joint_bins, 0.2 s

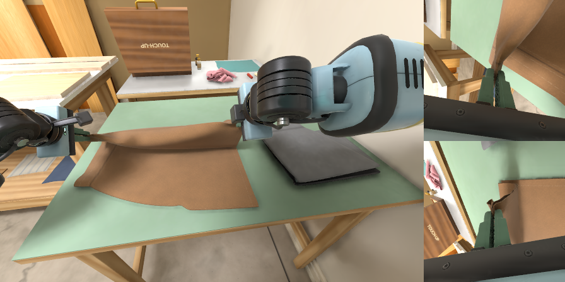R joints 143 39 -94 118 -121 82 -7, 591 -143 153, 73 0 -68, -68 0 -73, 3. L joints 98 50 -49 108 -137 80 -45, 664 295 100, 74 1 -67, -67 0 -74, 5. Torso joints 274. Base. Head -9 39. Camera 238 -13 385, 77 -12 -63, -15 -99 0

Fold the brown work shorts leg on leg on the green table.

126 129 126 136 122 130 135 0 125 130 128 132 126 126 130 4 128 128 128 128 128 128
